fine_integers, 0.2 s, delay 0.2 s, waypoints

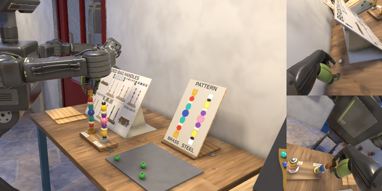R 323 37 221, -1 -1 -100, -99 -11 1, 8, tips 15 29 124, 15 61 125, 7 44 71, -10 40 63, -21 40 56. L 447 519 136, -5 -6 -100, -75 66 -1, 20, tips 15 -23 124, 15 -72 125, 6 -43 74, -10 -40 67, -22 -39 60. Base. Camera 365 -1178 547, 15 95 -27, 99 -16 2
32272,3699,22114,23352,-20876,-44,808,1524,2939,12405,1542,6102,12542,654,4391,7113,-999,4033,6313,-2098,3990,5644,44674,51860,13632,12655,-27965,597,1984,1520,-2255,12435,1545,-7156,12508,605,-4320,7435,-995,-4010,6655,-2156,-3942,5967,0,0,0

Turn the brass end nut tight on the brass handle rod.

32268,3755,22191,16024,-26952,-65,0,1620,4432,11967,1755,4778,12088,658,4401,6665,-995,4080,5878,-2112,4050,5350,44619,51812,13720,12691,-27971,574,1924,1524,-2363,12385,1535,-7148,12504,570,-4319,7413,-977,-3991,6586,-2147,-3951,5974,3,0,-2
